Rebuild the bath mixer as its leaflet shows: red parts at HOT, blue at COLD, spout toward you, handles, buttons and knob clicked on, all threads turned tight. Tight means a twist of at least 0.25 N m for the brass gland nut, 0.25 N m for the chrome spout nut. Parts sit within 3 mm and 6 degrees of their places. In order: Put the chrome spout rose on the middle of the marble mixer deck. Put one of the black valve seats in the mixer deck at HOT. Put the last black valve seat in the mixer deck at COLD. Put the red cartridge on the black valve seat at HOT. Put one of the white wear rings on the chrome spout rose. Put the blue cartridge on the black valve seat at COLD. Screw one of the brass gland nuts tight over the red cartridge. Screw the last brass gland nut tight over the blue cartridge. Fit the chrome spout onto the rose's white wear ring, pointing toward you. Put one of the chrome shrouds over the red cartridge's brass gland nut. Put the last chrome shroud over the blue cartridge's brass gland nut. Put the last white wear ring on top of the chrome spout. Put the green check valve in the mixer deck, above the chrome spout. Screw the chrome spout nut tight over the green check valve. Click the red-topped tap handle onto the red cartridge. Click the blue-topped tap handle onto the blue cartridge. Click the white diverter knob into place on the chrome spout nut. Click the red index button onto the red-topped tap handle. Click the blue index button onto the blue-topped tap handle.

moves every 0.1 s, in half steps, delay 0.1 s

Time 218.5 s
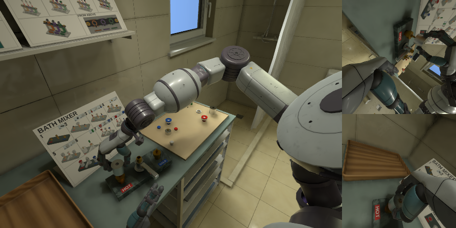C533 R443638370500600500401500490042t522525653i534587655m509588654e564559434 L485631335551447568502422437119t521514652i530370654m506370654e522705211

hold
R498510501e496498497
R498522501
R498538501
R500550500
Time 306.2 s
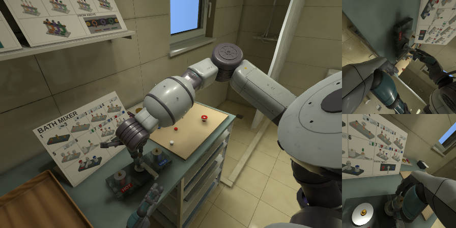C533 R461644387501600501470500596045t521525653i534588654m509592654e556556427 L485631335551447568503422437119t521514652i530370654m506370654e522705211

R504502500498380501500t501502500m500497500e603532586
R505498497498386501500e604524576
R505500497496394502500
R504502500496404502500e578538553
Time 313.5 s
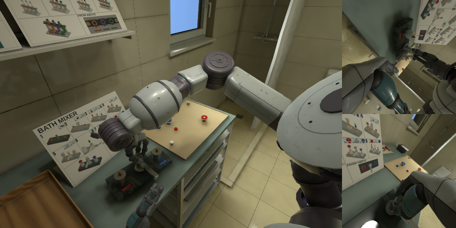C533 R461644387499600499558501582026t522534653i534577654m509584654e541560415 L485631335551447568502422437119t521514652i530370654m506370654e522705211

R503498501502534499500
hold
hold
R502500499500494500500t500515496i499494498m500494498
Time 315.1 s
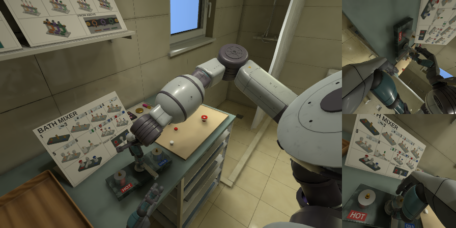C533 R461645387502600501435501576044t521526653i534590654m509590654e565557434 L485631335551447568502422437119t521514652i530370654m506370654e522705211

R505496497497392504500e594530565
R504498500496402502500
R503498501496414502500e562526539
R502500499496422502500
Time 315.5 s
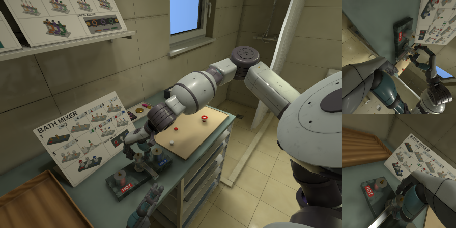C533 R462645387502600501402502518043t521526653i534589654m509589654e580562444 L485631335551447568503422437119t521514652i530370654m506370654e522705211

R502498499496426505500
R502498499496430505500
R501498502496432502500
R500498500498432501500e502580521
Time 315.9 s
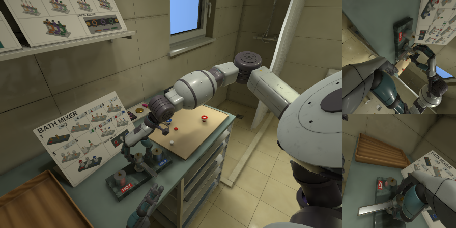C533 R462644387501600501405501470043t521526653i534589654m509589654e585571449 L485631335551447568503422437119t521514652i530370654m506370654e522705211

R500498500498430501500
R501500502498428501500
R499498503498426501500
R499500503498422501500
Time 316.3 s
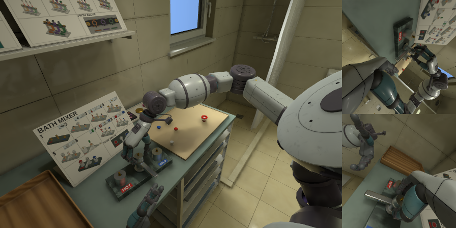C533 R463644387501600501430501429043t521526653i534589654m509589654e582587450 L485631335551447568502422437119t521514652i530370654m506370654e522705211

R498500501498412501500e441558479
R498500501498402501500e422542465
R496500502500392500500
R496498502500384500500e393514437
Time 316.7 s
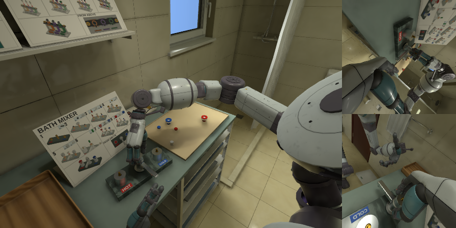C533 R463644388500600500489500401043t521526653i534589654m509590655e568597445 L485631335551447568502422437119t521514652i530370654m506370654e522704211

R496502500500382500500e391492429
R493498499500384500500e395478422
R495498498502386499500
R495500498504388500500e417478426
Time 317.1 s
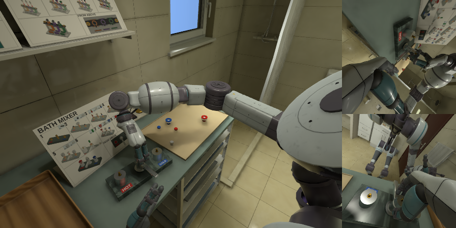C533 R462644388500600499564499423043t521526653i534589654m509589654e548596431 L485631335551447567502422437119t521514652i530370654m506370654e522705211

R495500498504416500500e444470446
R497498499504458498500
R500498500502488499500
hold
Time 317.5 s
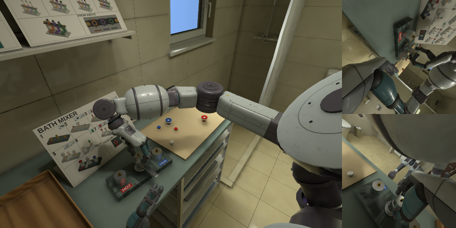C533 R462644388501600500588499452043t521526653i534589654m509589654e541593424 L485631335551447568502422437119t521514652i530370654m506370654e522705211

hold
hold
Rt500502500i500499500m500498500e499488498
R500502500501504502500t500505500i500496500m500495500
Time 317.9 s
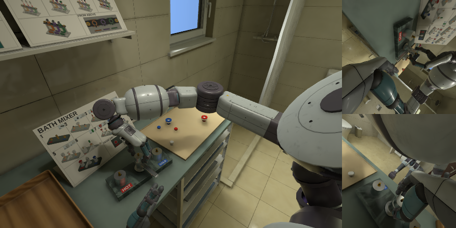C533 R462644388501600500588500453042t521527653i534589654m509589654e541592424 L485631335551447568502422437119t521514652i530370654m506370654e522705211

R500500500501506502500e501486502
R500500500500506500500t500504500i500496500m500495500e504492503
R500498500500506500500t500504500i500496500m500495500
R500500500500506500500i500496500m500499500
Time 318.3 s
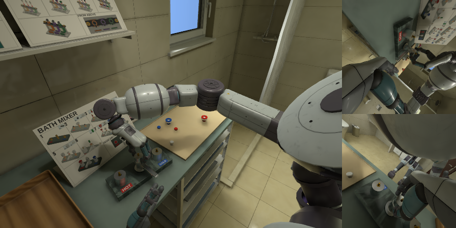C533 R462644388500600501586500449032t521532653i534584654m509584655e541590425 L485631335551447568502422437119t521514652i530370654m506370654e522705211

R500500500500506500500t500504500i500496500m500500499
R500500500500510500500t500499500i500496500
R500500500500522500500i500496500
R501500502498540501500t500501500i500501500e524502523
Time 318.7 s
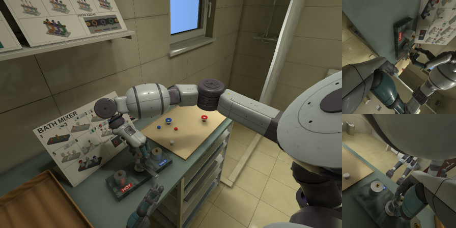C533 R462644388500600501581500442030t521532653i534580655m509585654e543590426 L485631335551447568502422437119t521514652i530370654m506370654e522705211

R503502501498572501500t501507498i500498499m500497499
R503500501500602500500t501513497i499496498m500494498e575502564
R503502501500618500500t501517496i499492498m499491498
R502500499499622503500e610490577
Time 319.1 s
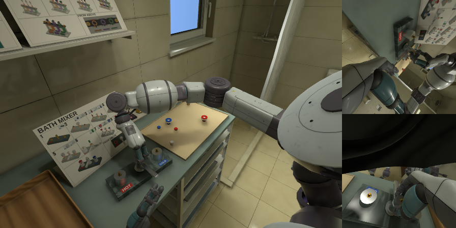C533 R462644388501600502531502405027t521535653i534580654m509585654e555591436 L485631335551447568502422437119t521514652i530370654m506370654e522705211

R502500499497620504500e616480572
R502500499497614504500e608464558
R500500500497602504500m500491497e592454541
R499500498497592504500e574438524 Le503498501
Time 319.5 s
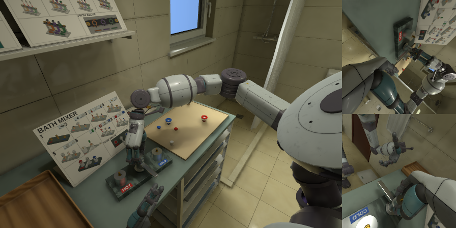C533 R463644387501600501454502411027t522535653i534580654m509585654e575583447 L485631335551447568503422437119t521514652i530370654m506370654e522705211

R499502498499584503500
R500500500499574503500e542418498
R498500501499566503500
R498500501501560502500e516404475
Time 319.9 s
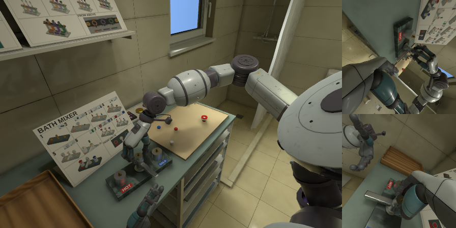C533 R462644386501600500415501447027t522535653i534579654m509585654e584567447 L485631335551447568502422437119t521514652i530370654m506370654e522705211

R498500501501558502500
R498502501501558502500e499424469
R498502501503558501500e497468486
R498502501503556501500e491508500
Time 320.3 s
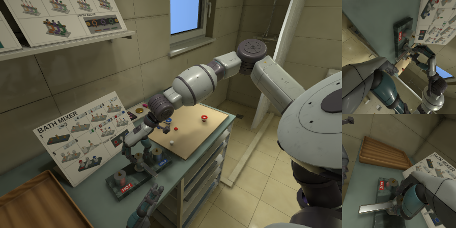C533 R462644386501600500401501486027t522535653i534579654m509585654e584554442 L485631335551447567502422437119t521514652i530370654m506370654e522705212

R496502502501556502500e485540510
R496502502501564502500e475560513
R496502502502580499500e453550498
R496502502502596499500
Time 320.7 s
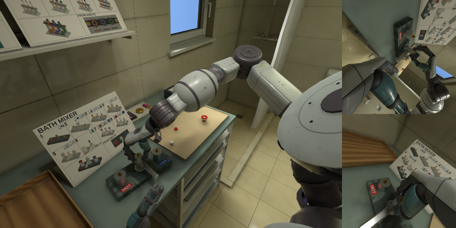C533 R462644386500600499405500531027t523535653i534579654m509585654e579563443 L485631335551447568502422437119t521514652i530370654m506370654e522705211

R496502500502608499500e412482445
R496502502504616498500
R496502502504622498500e390480418
R497502504504624498500e394490416
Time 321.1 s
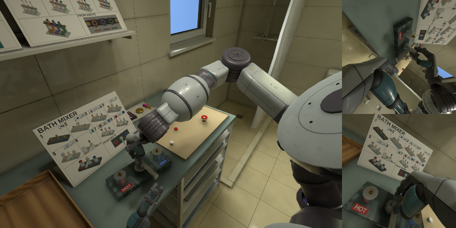C533 R461644386499600498467501594027t522534653i534579654m509584654e561560432 L485631335551447567502422437119t521514652i530370654m506370654e522705212

R497500504503622496500e405488415
R499502503502622495500e413504422
R500502504502622495500t499516496m500493498e422500422
R502500504502616495500e440500435
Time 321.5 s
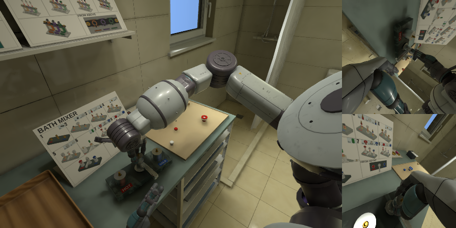C533 R461645387499600499540502592027t522534653i534578654m509584654e544560418 L485631335551447568502422437119t521514652i530370654m506370654e522705212

R501500502503578496500
R501500502501534497500
hold
R502500499
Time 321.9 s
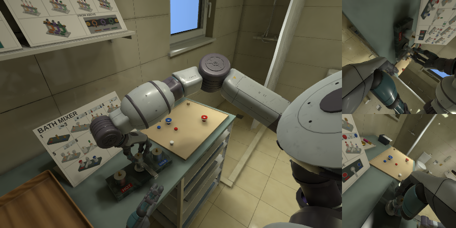C533 R461644387499600500569500572027t520534653i534578654m509585654e539561413 L485631335551447568502422437119t521514652i530370654m506370654e522705212

Rt502513497i499497499m500494498
R502500499499496498500t501505499i500499499m500497499e501486493
R502500499499494498500t500499500i500501500m500501500e502480490
R502500499500490500500e503482494
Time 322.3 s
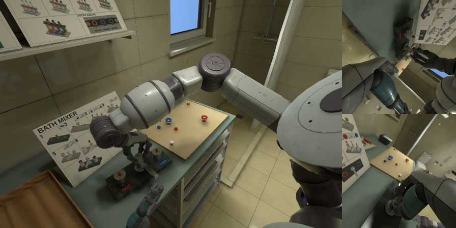C533 R461644387500600500568500573028t520533653i534579654m509585654e539558411 L485631335551447568502422437119t521514652i530370654m506370654e522705212

R502502499500484500500t499499500i500501500m500501500e506486499
R502502499500464500500i500501500m500501500
R499500498500442500500t499498500i500503500m500503500
R501498497500414500500t500494500i500508501m500506500e541474530
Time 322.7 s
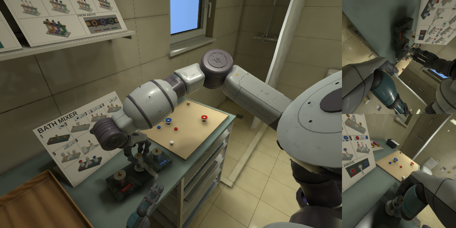C533 R461645387500600500548500588032t520531653i534581654m509587655e542556413 L485631335551447568502422437119t521514652i530370654m506370654e522705212

R503498496500394500500t501493500m500504500
R504500495498382501500t501495500i500506500m500502500e577514584
R504500498498380501500t501499500m500499500e588538600
R503502501498380501500t501501500
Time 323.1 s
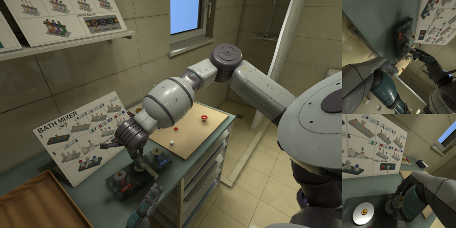C533 R461645386501600501462500593044t521525653i534588654m509590655e555557426 L485631335551447568503422437119t521514652i530370654m506370654e522705211

R503500501496380502500e604522585
R504498498496386502500
R506498499496394502500e595532567
R504500500496404502500
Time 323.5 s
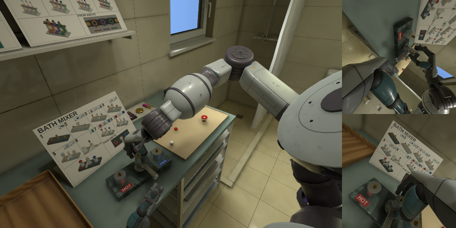C533 R462645386502600502412501547043t521526653i534589654m509590654e574561441 L485631335551447568503422437119t521514652i530370654m506370654e522705211

R502500504495416503500e565528540
R501500502495424503500
R501498502496428502500
R501498502496432502500
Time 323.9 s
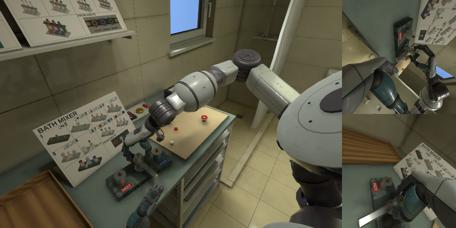C533 R462645386501600502400501493043t521526653i534589654m509590654e584567447 L485631335551447568502422437119t521514652i530370654m506370654e522705211

R500498504496434500500
R499500503496436500500e504556516
R499500503496434500500
R501500502497430499500
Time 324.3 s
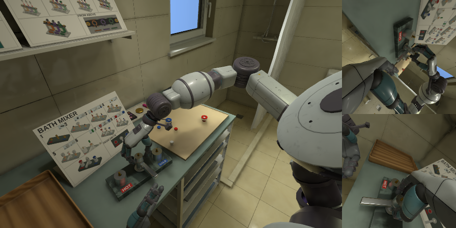C533 R462644387500600501414500449043t521526653i534589654m509590654e585578450 L485631335551447568502422437119t521514652i530370654m506370654e522705211

R501500502497428499500e470568500
R499500503497424499500
R499500503499414498500e439554478
R499502503499404498500
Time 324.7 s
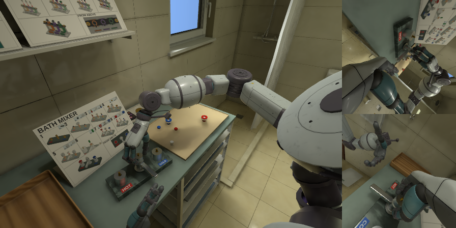C533 R463645387499600501453500412043t521526653i534589654m509590654e577591449 L485631335551447568502422437119t521514652i530370654m506370654e522705211

R496500502499394498500e404536452
R496502502498386496500
R496498500501384497500e389496428
R497500499501384497500e395478422
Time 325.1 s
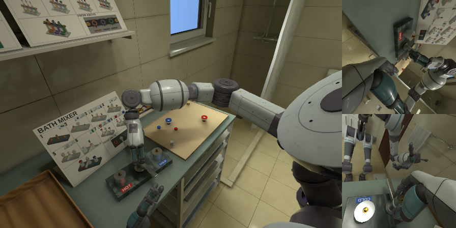C533 R462645388499600499528500404043t521526653i534589654m509590655e558597438 L485631335551447568502422437119t521514652i530370654m506370654e522705212

R497496499504384498500
R496498497503382496500e412480420
R496500497503414496500
R496498497503458496500
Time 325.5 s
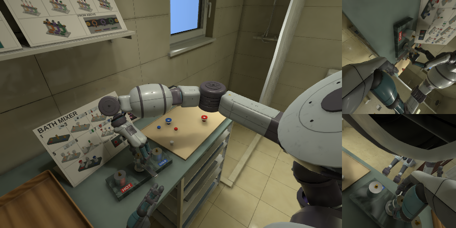C533 R462645388499600499586500449043t521526653i534589654m509590655e542593425 L485631335551447567502422437119t521514652i530370654m506370654e522705212

hold
hold
hold
hold
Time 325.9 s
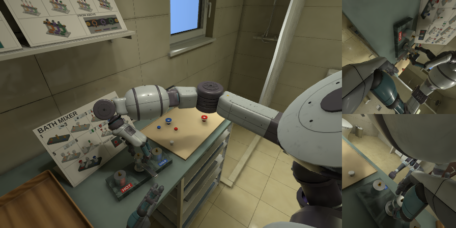C533 R462644388500600500588500453043t521526653i534589654m509590655e541592424 L485631335551447568502422437119t521514652i530370654m506370654e522705212

R500500500500502500500t500503500i500499500m500497500e500488500
R501500502500504500500t500506500i500496500m500495500e506484503
R501500502500506500500m500495500e504488503
R500500500500506500500t500505500i500496500m500495500
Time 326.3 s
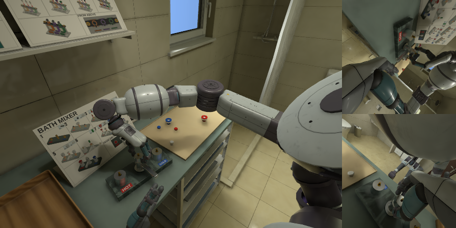C533 R462645388500600500587500451034t522531653i534586654m509586655e541590424 L485631335551447568502422437119t521514652i530370654m506370654e522705212

R500498500500506500500t500504500i500496500m500495500
R500500500500506500500t500504500i500496501m500499500
R500500500500508500500t500500499i500496500
R500500500500510500500i500495500
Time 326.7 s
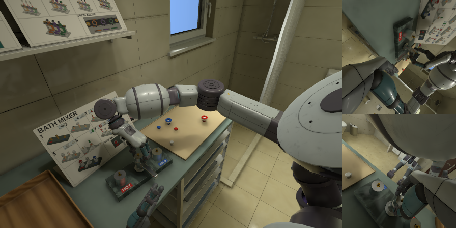C533 R462645388500600500584500446030t522533653i534581655m509585655e542590425 L485631335551447568502422437119t521514652i530370654m506370654e522705211

R500500500500522500500t500499500i500494500
R500500500500538500500
R503502501501570502500t500505499i499498499m500496498e546504543
R502502499501600502500t501516496i498494497m499490497e575500564
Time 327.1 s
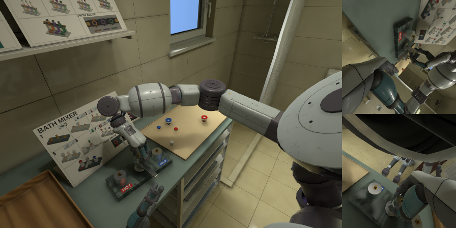C533 R462645388500600501567501426029t521532653i534578655m509585655e546591429 L485631335551447568502422437119t521514652i530370654m506370654e522705211

R503500501498618501500t502527492i497489495m499486495e595496576
R502500499496620502500t503527491i498486495m499484494
R500498500497618504500e609480568
R500498500497614504500
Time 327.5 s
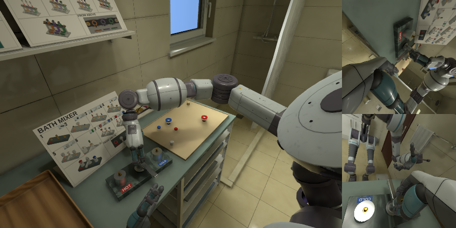C533 R463645387501600502491502400025t522536652i534578654m509584654e566589443 L485631335551447568502422437119t521514652i530370654m506370654e522705211

R500498500497604504500t501525492e592448541
R500498500497594504500
R498498501499586503500
R498500501499574503500e543420500
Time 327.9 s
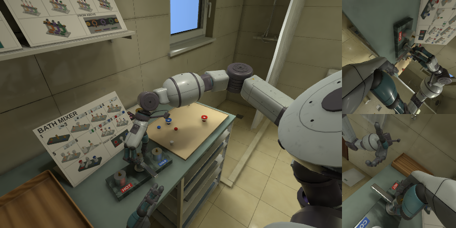C533 R463645386501600500430501428025t523536653i535578654m509584654e581577448 L485631335551447568502422437119t521514652i530370654m506370654e522705211

R498500501499564503500
R499500503501560502500
R497500504501560502500e503398464
R497500504501560502500e498408462
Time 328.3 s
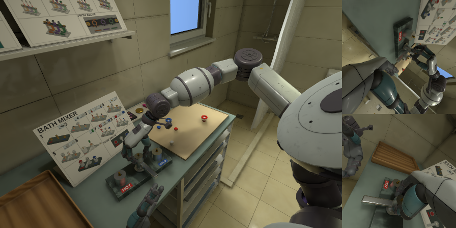C533 R462645386501600499406501465025t523535653i535578654m509584654e584559444 L485631335551447568502422437119t521514652i530370654m506370654e522705212

R499500503503560501500e495452478
R499500503503558501500e491500496
R497500504503560501500e486530508
R497500504503572501500t500526492e472556511
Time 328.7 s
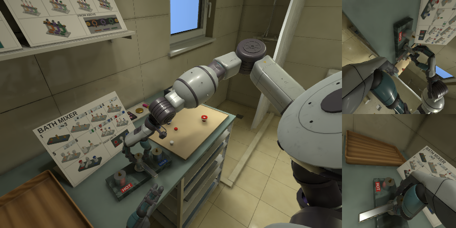C533 R462645386500600499400501505025t523535653i535578654m509584654e582556442 L485631335551447568502422437119t521514652i530370654m506370654e522705212

R496500502503584501500e454560502
R497500504503582501500
R497500504503564501500
R499500503502542499500
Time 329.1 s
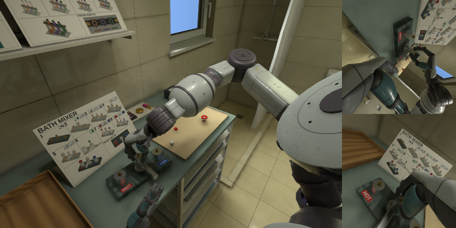C533 R461645386500600499417500555025t521535653i535577654m509584654e573563441 L485631335551447568502422437119t521514652i530370654m506370654e522705212

R500500504502520499500
hold
R502500504502502499500
hold
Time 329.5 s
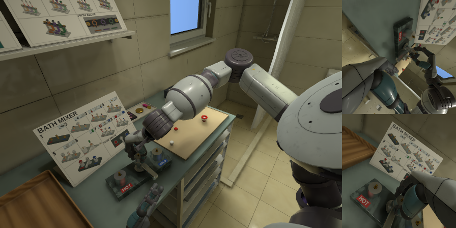C533 R461645386500600500422500563025t520535653i535576654m509584654e570563439 L485631335551447568502422437119t521514652i530370654m506370654e522705212

hold
R501500506500538500500e469486476
R499500507500576500500
R498500505502598499500e417486438
